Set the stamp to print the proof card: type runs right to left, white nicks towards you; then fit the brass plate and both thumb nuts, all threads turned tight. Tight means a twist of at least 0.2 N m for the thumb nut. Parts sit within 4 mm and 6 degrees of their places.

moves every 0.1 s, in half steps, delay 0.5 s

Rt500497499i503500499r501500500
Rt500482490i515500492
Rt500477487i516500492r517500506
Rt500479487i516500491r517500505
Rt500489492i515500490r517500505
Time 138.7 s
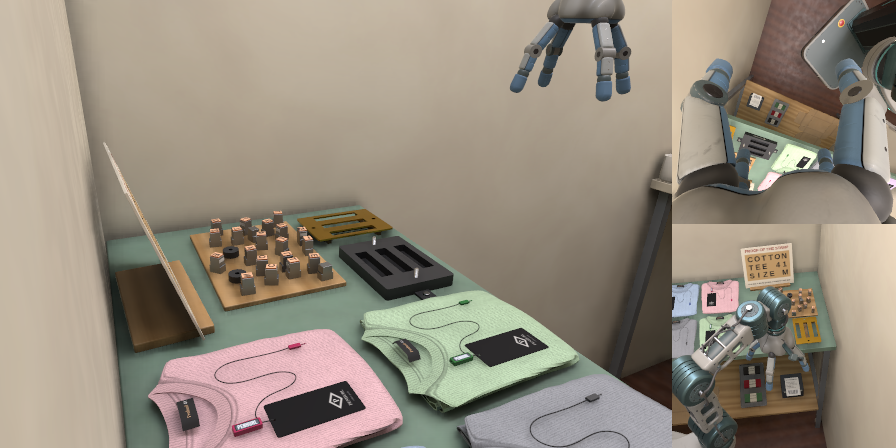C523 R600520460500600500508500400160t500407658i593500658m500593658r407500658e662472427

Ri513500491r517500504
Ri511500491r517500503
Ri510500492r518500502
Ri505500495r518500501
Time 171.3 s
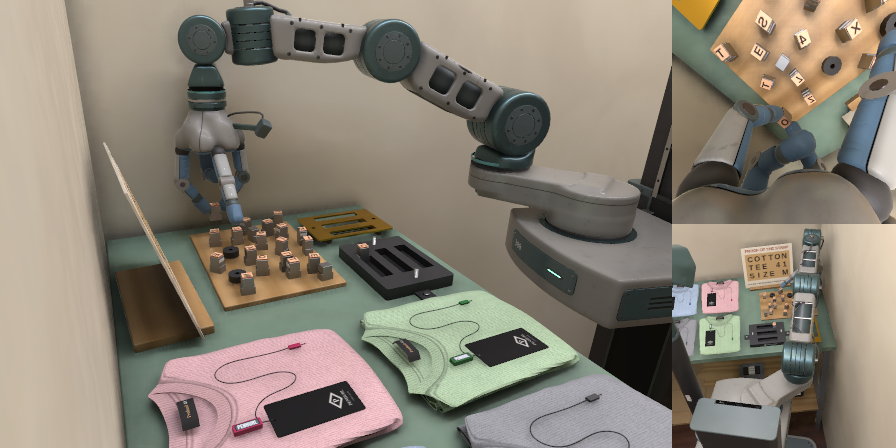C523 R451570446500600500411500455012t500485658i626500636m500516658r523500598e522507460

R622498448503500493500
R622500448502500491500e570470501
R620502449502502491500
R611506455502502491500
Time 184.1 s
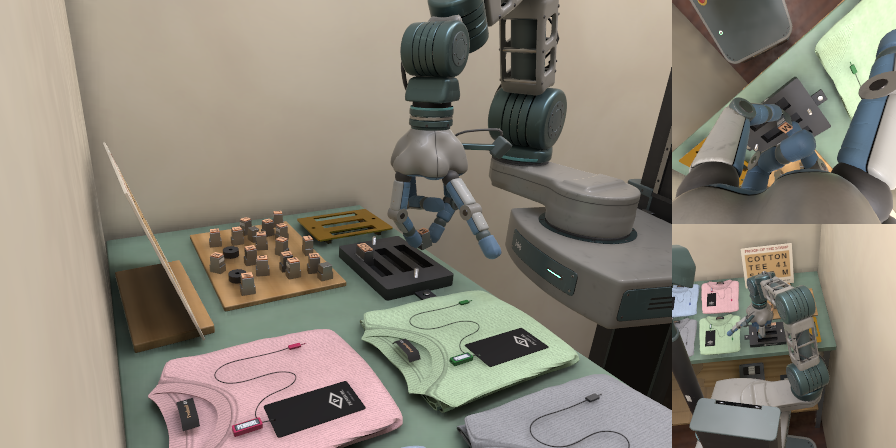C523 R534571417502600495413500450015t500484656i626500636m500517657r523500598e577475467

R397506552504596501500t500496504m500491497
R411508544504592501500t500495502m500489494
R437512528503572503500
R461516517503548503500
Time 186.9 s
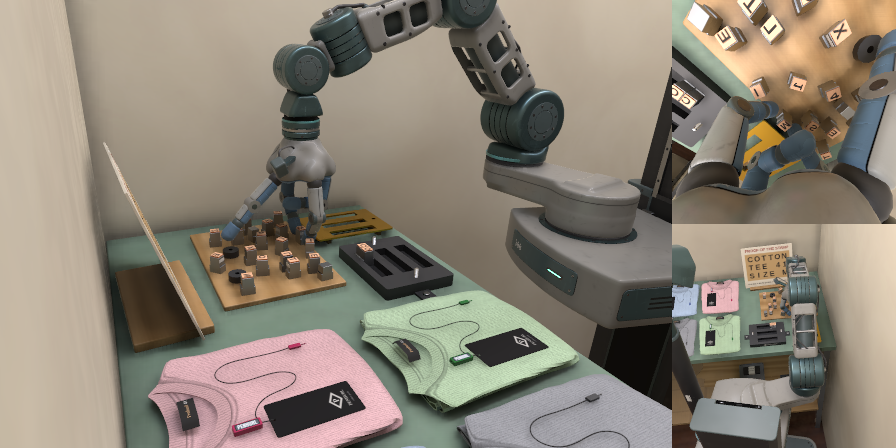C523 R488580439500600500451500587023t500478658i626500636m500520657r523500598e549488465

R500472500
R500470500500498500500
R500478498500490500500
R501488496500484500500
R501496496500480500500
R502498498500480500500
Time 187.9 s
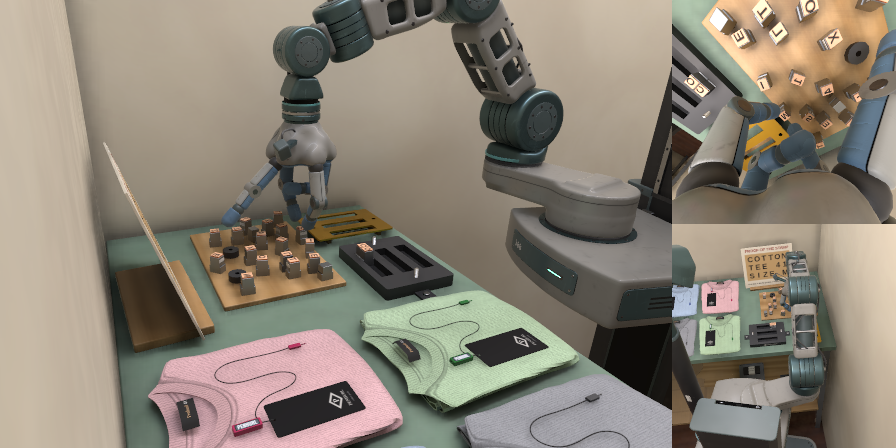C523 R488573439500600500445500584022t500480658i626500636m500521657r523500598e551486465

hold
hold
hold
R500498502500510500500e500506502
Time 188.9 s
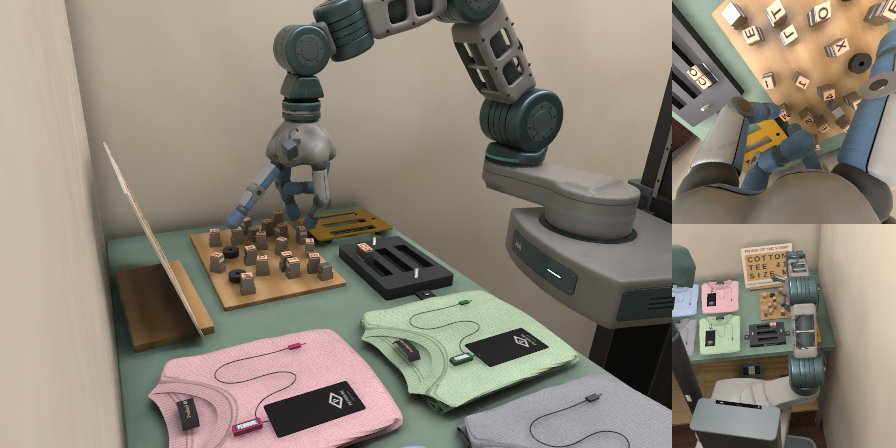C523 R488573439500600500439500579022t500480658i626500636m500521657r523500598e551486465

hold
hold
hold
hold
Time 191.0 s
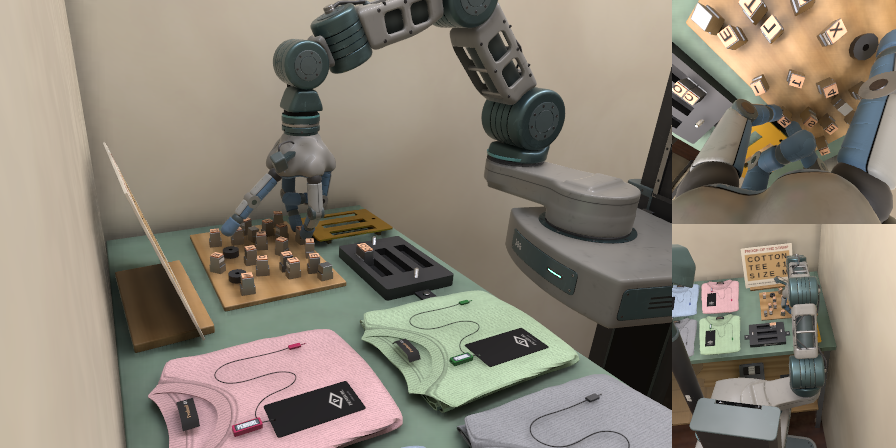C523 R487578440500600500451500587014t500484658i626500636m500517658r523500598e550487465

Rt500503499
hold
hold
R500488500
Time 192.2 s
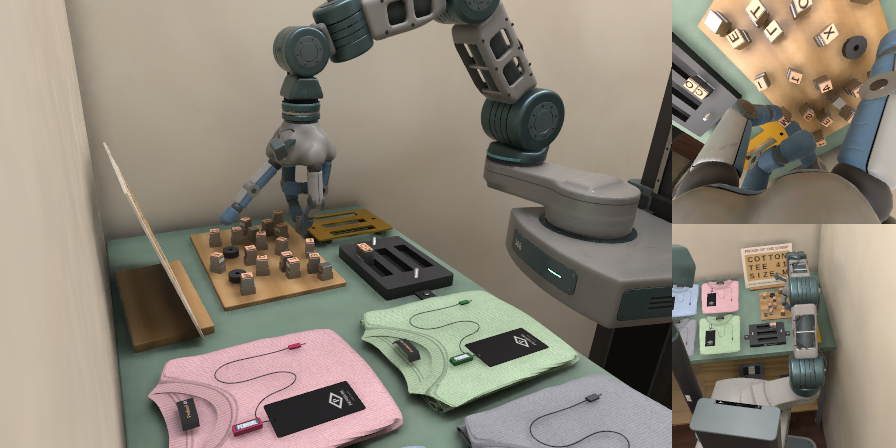C523 R487572440500600500451500587012t500484658i626500636m500516658r523500598e551486466

R611496447499414506500
R617500443502414508500
R615500444502414508500e572484513
R604504450504416507500
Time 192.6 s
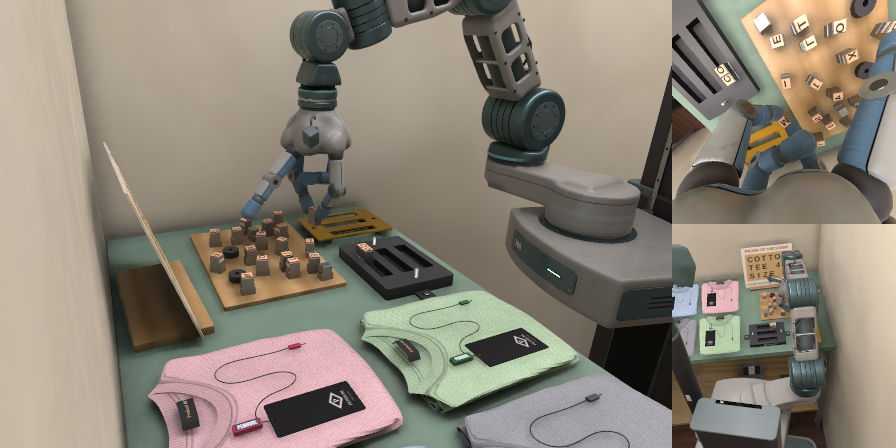C523 R495568436497600499428499570012t500484658i626500636m500516658r523500598e557482466

R591506457504420507500
R563512470504436507500
R539516481503458503500
R519520492502480502500
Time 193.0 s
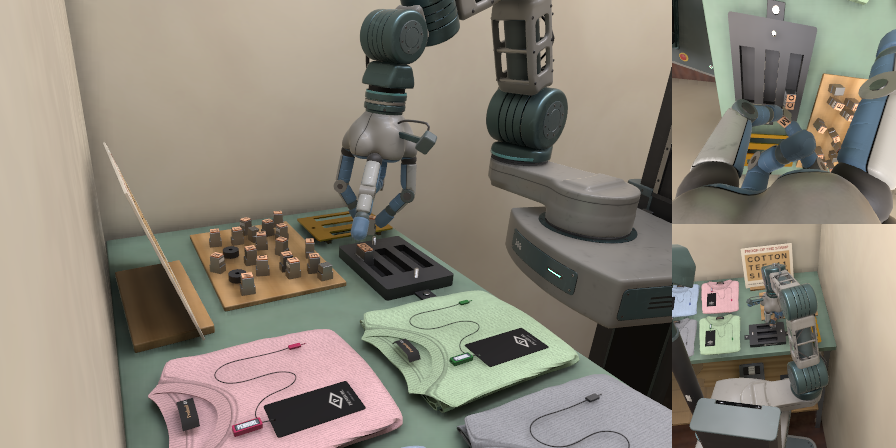C523 R518568424492600497401493514012t500484658i626500636m500516658r523500598e573476468

R505520497
R500520500
R498520500
R500516500
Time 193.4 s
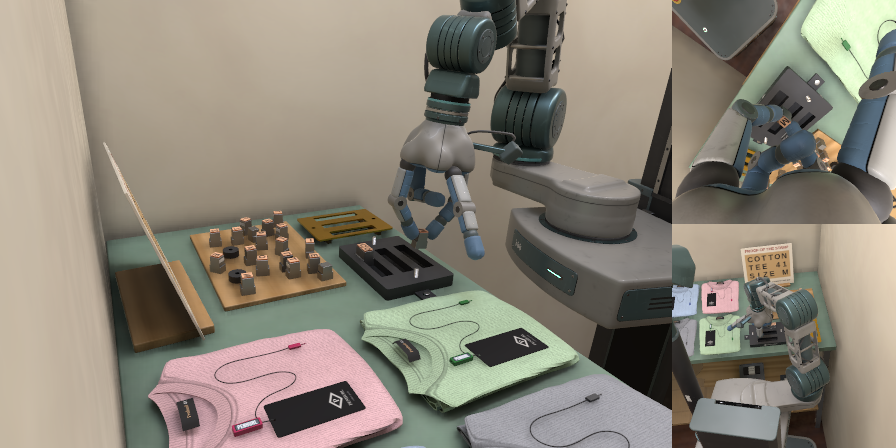C523 R535569417488599495408487463012t500484658i626500636m500516658r523500598e583474471

R500512500
hold
hold
R502500502
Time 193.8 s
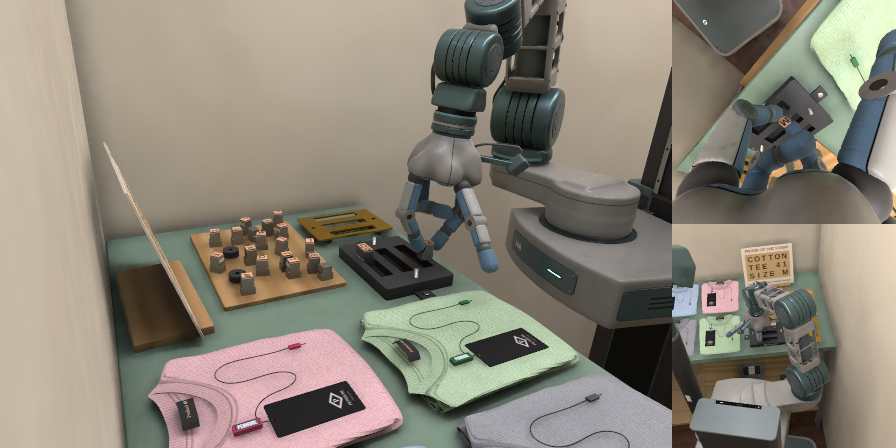C523 R537574416488599495410487458012t500484658i626500636m500516658r523500598e583474469

R507500503
R507500503
R502500502500500498500
R498502498504500491500
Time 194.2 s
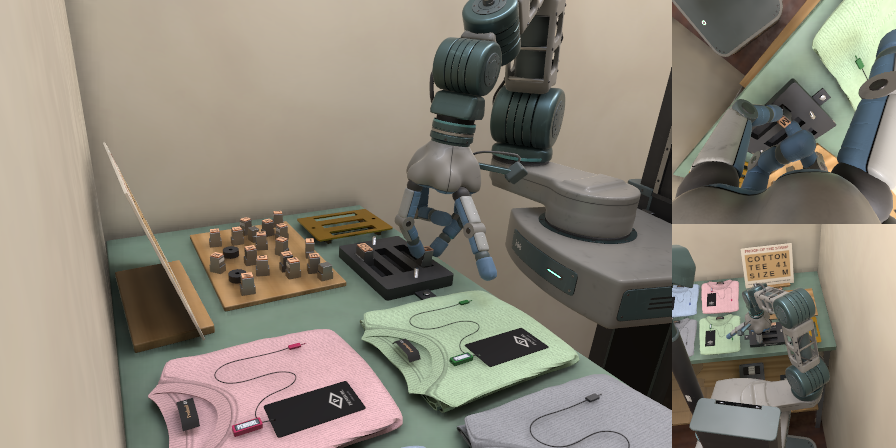C523 R536576416488599495410487458012t500484658i626500636m500516658r523500598e582474468

R493504497506500482500
R493508495504498481500
R495510497497498486500
R497510497496500491500
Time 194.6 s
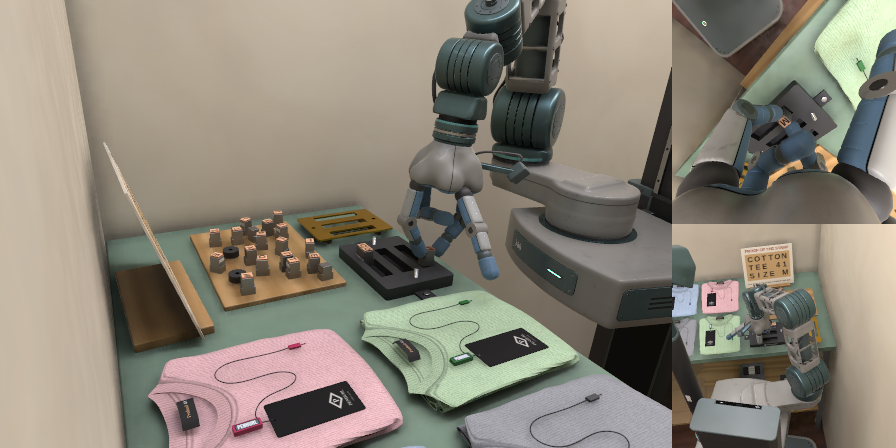C523 R537576416488599495410487458012t500484658i626500636m500516658r523500598e583474469

R498508498497500495500
R498504498497500497500
hold
R500500500
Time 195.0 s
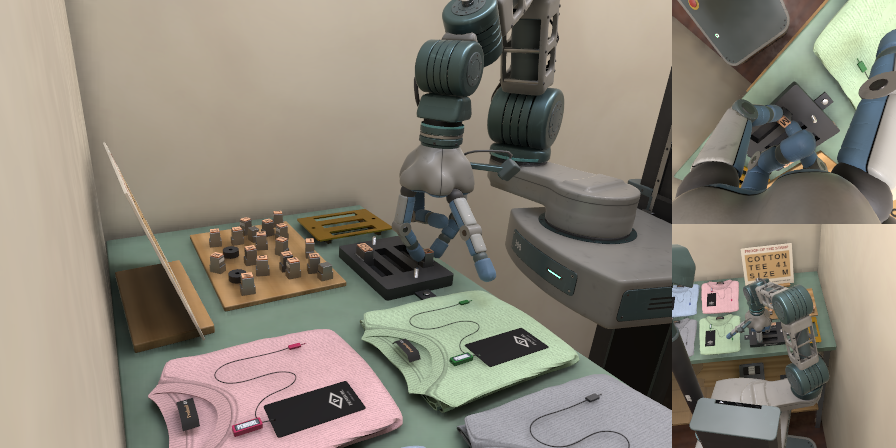C523 R537577416499600497410498457012t500484658i626500636m500516658r523500598e578475466

hold
Rt500494500m500503500
Rt500491500m500505500
Rt500489499m500506500
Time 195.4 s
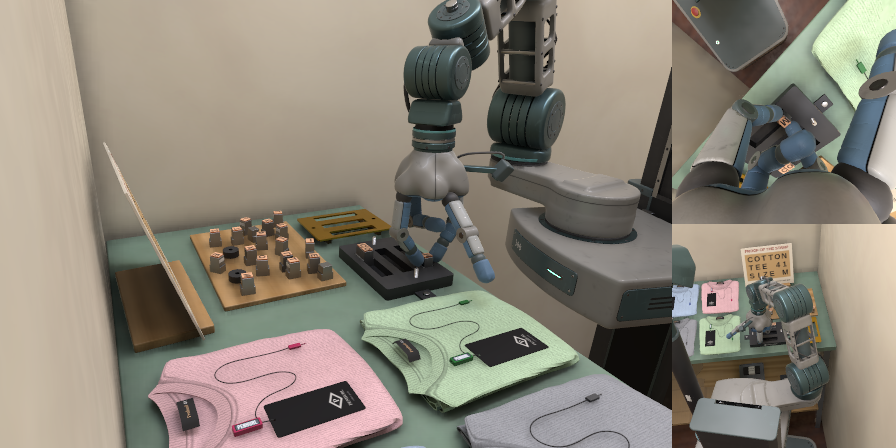C523 R536578415503600495410500457012t500484658i626500636m500516658r523500598e575476465

Rt500496500m500503500
Rt500502500
Rt500505500m500499500
hold
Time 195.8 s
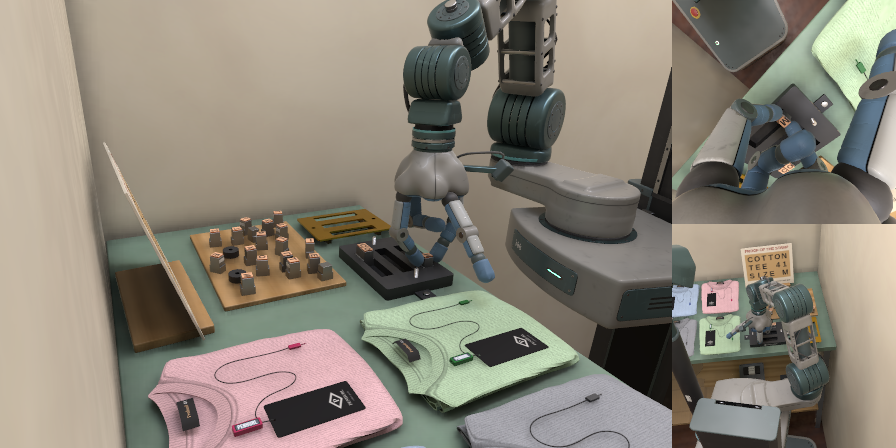C523 R536578415503600495410500457016t500482658i626500636m500516658r523500598e575476465

Rt500503500
hold
hold
hold
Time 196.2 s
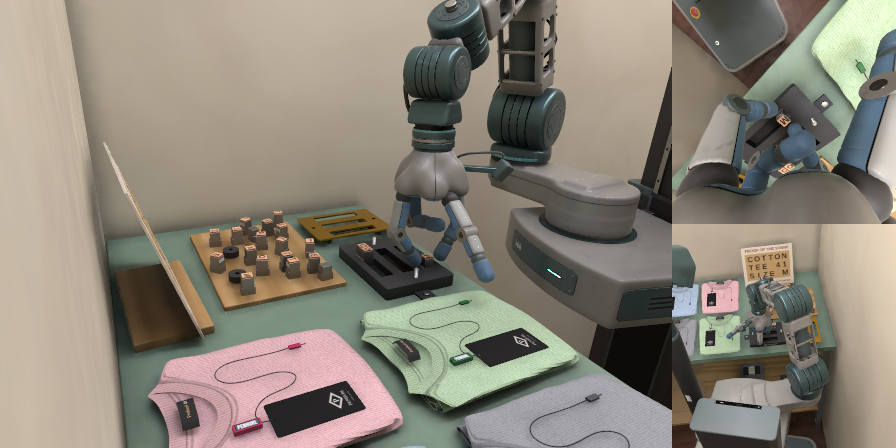C523 R536578415503600495410500457025t500476657i626500636m500521658r523500598e575476465

R500482500
R498466498
R489466496
R472476494502498502500
R444484490504496501500
R421488485504494501500
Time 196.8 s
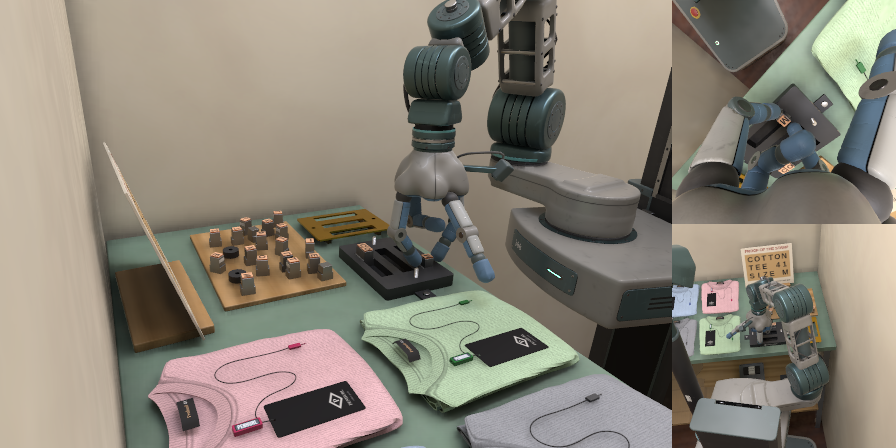C523 R536578415503600495410500457020t500480657i626500636m500520658r523500598e575476465

R399494479502492502500
R389498478503494503500e431534456
R393502479505494503500
R406506482505494503500
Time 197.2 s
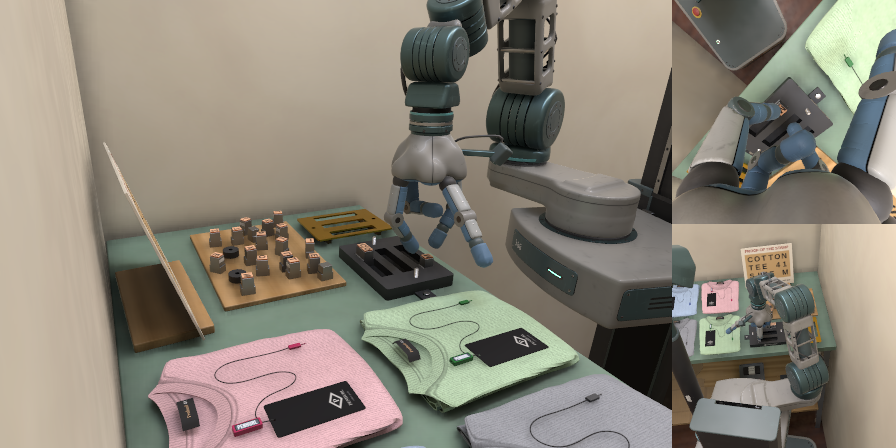C523 R534572415502600495410500457020t500480657i626500636m500520658r523500598e575476466

R433512484503494503500
R459516491
R483510498
hold
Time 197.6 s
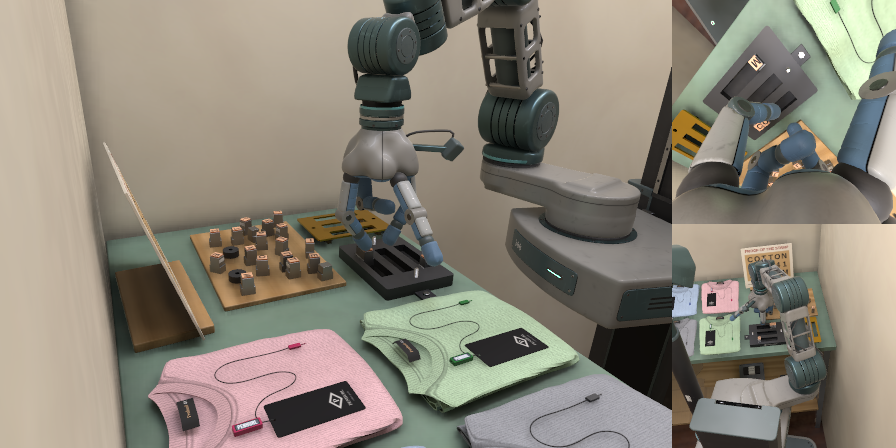C523 R514570411502600498412501453020t500480657i626500636m500520658r523500598e563480458

hold
hold
hold
hold
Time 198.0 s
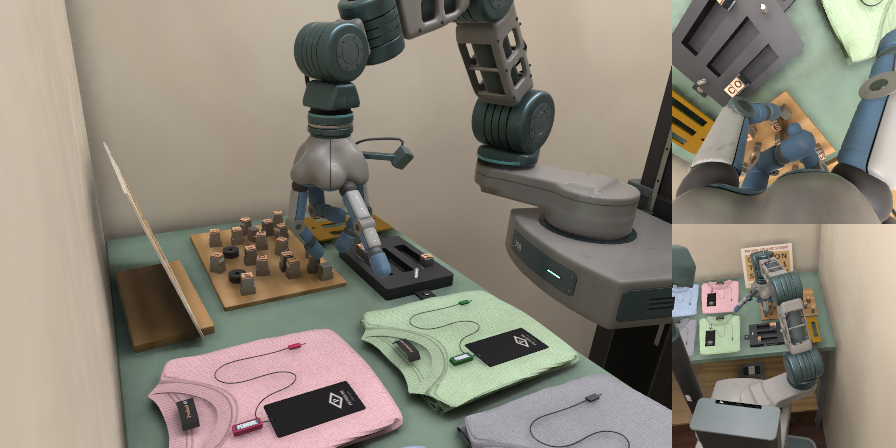C523 R499573408501600500414501449020t500480657i626500636m500520658r523500598e552486451

hold
R498516500
R498532500
R498534500
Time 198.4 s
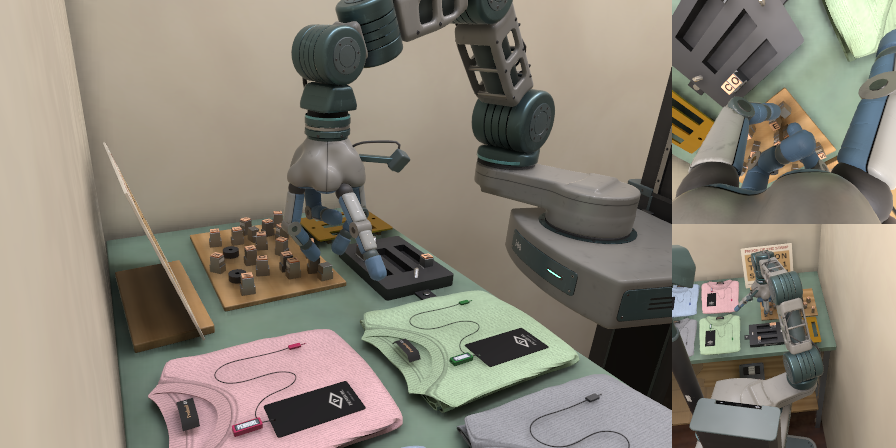C523 R498573408500600500414500449020t500480657i626500636m500520658r523500598e552486451

R500524500
hold
R500504500
hold
hold
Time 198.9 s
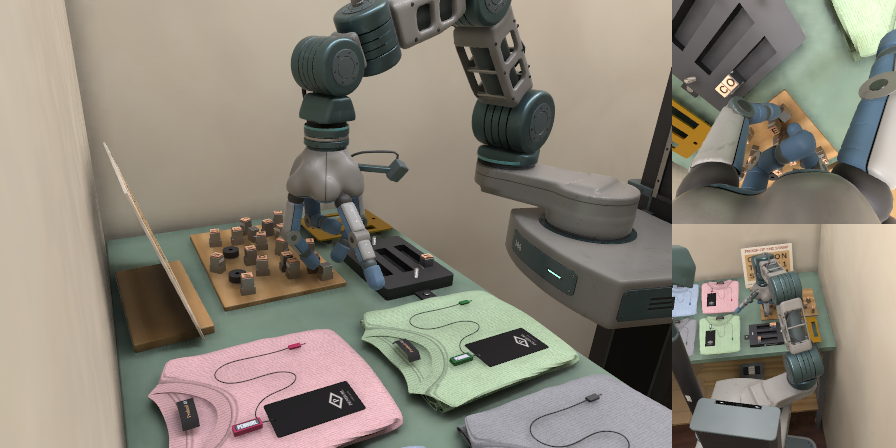C523 R498577408500600500414500449020t500480657i626500636m500520658r523500598e551487450

Rt500504500m500496500
hold
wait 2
Rm500498499
Rt500502500m500497499
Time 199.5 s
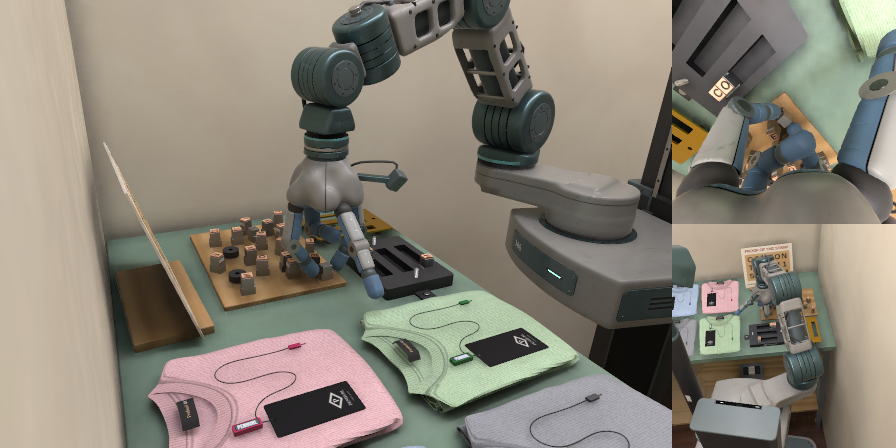C523 R498580408500600500414500449020t500480657i626500636m500520658r523500598e550488450

Rm500496499
Rt500503499m500496498
Rm500495498
Rt500503498
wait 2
R500486500
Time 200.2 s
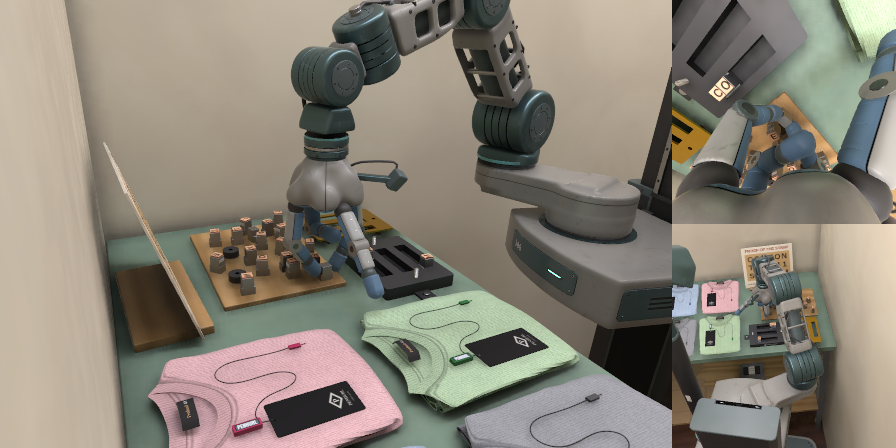C523 R498580408500600500414500449013t500484658i626500636m500516658r523500598e550488450

R500470500
R500456500
R504452499
R517460504500502502500
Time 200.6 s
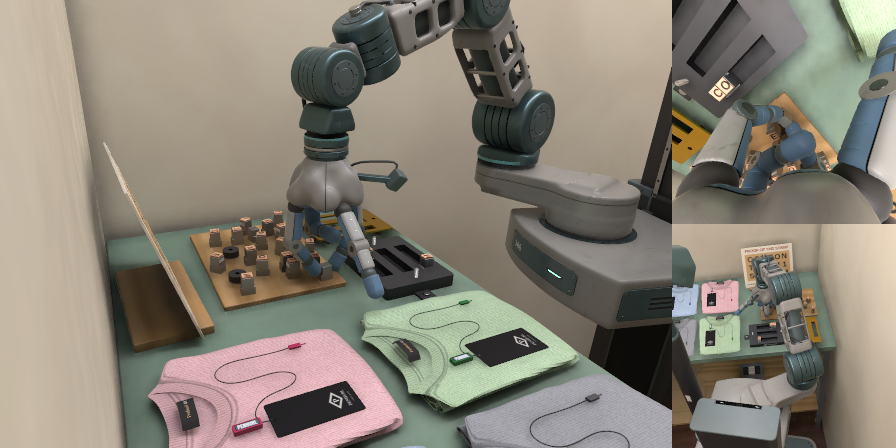C523 R498580408500600500414500449012t500484657i626500636m500516658r523500598e550488450

R540472514499504504500
R580484527497506507500
R612490535494506510500
R630496541494508511500
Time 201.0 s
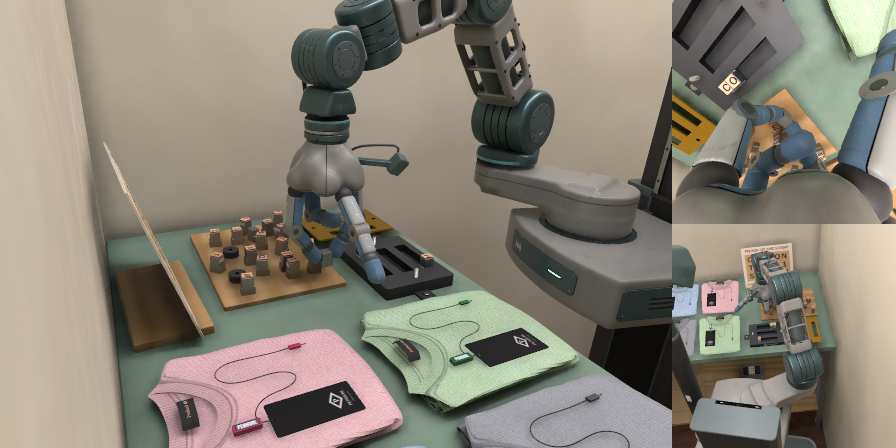C523 R498573408500600500414500449012t500484657i626500636m500516658r523500598e551486451

R628504539494508510500
R595512530495506507500e581484550
R560520520
R529528510500502500500
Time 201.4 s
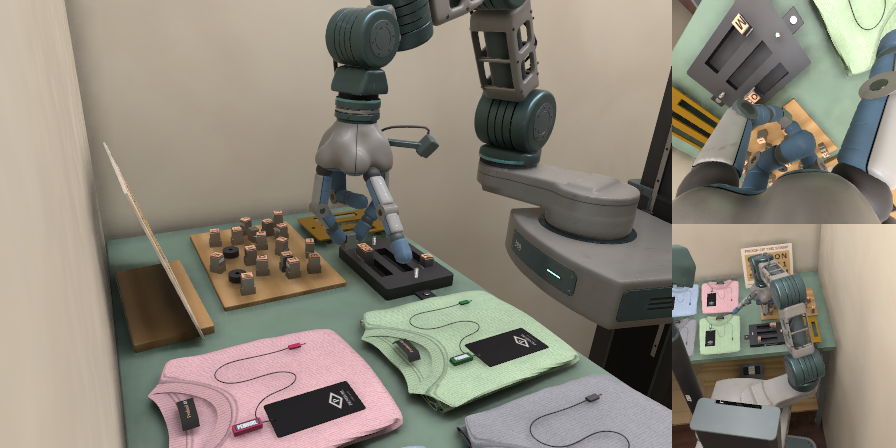C523 R510568412496600499412496452012t500485657i626500636m500516658r523500598e560481456

R509532502
R500528500
R500520500
R498514500
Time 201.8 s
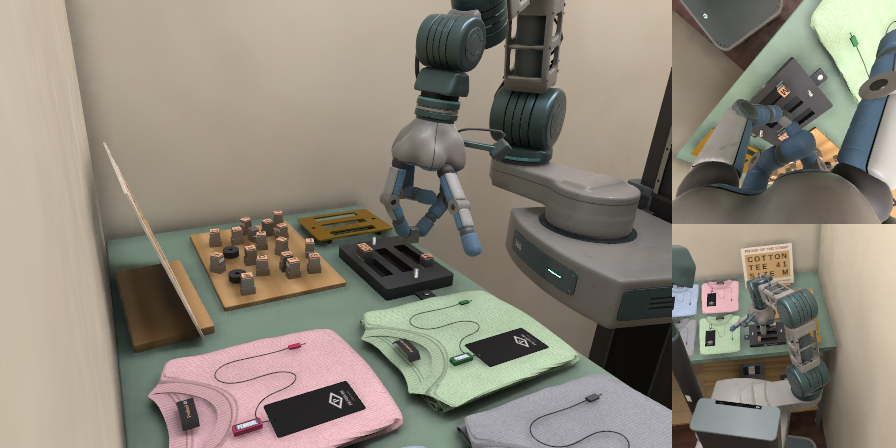C523 R532569419488599495411487457012t500484657i626500636m500516658r523500598e582474470

R498512500
R500508500
hold
R504500501
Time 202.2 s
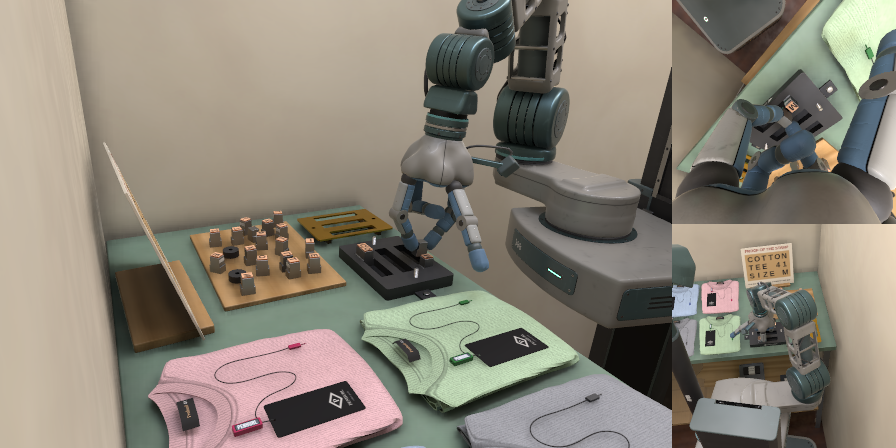C523 R535575419488599495410487457012t500484657i626500636m500516658r523500598e583474470

R507500503
hold
R502500502500500498500
R498502498504500491500
